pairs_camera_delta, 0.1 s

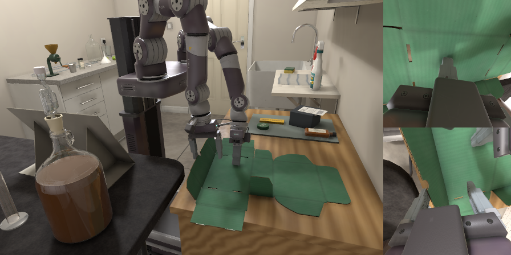R 57 96 885, 17 94 31, 94 -6 -33, 81. L 169 130 947, -6 100 4, -32 2 -95, 0. Base. Camera 519, -5 -92 -40

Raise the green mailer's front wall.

R: position x=+26 y=-1 z=-10 rotation rx=+0.0 ry=+0.2 rz=-0.6 grip=-1 | L: position x=-2 y=+5 z=+5 rotation rx=+0.6 ry=+0.2 rz=+0.6 grip=+1 | base forward=+0 left=+0 turn_left=+0.0
